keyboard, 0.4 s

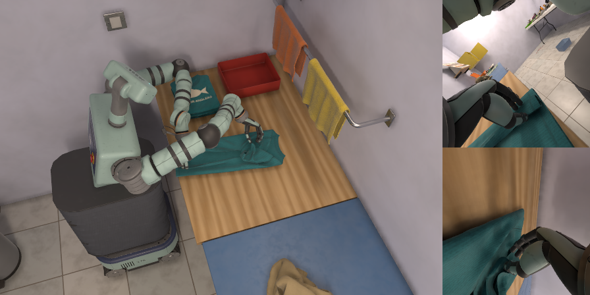R 142 1425 1039, 9 72 -68, 94 16 29, 19, tips 13 23 104, 18 55 105, 3 55 105. L -167 1435 918, 3 98 -20, -19 21 96, 16, tips 13 -25 104, 18 -53 105, 3 -54 105. Base. Camera 2265, 0 82 57, 100 0 0

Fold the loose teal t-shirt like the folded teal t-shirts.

R> a3 r12 w10 i3 j1 L> a1 r9 w10
